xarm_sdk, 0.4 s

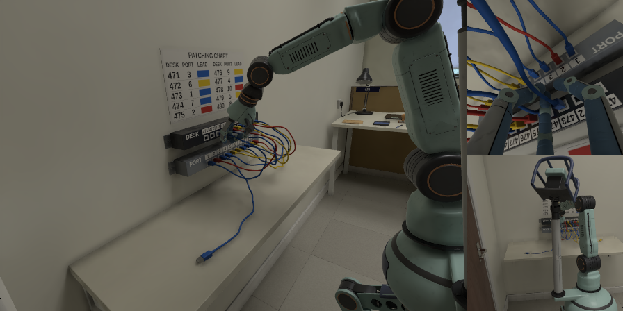R 533 101 197, 53 -3 -85, 78 41 47, 11, tips 0 -8 146, 20 11 147, -7 4 147. Base. Camera 43 728 413, 57 -75 -33, -80 -59 -6
arm.set_servo_cartesian([533.2, 101.0, 197.4, 151.1, 13.9, 109.9])
arm.set_gripper_position(64)
arm.move_thumb(0.0, -8.4, 146.3)
arm.move_index(19.9, 11.4, 146.6)
arm.move_middle(-7.4, 4.4, 146.6)
base.move(0.0, 0.0, 0.0)

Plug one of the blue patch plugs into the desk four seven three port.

arm.set_servo_cartesian([533.3, 100.9, 197.6, 151.0, 14.0, 109.9])
arm.set_gripper_position(4)
arm.move_thumb(0.0, -7.4, 146.1)
arm.move_index(6.9, 3.4, 142.6)
arm.move_middle(-7.2, 3.8, 146.3)
base.move(0.1, 0.0, 0.0)
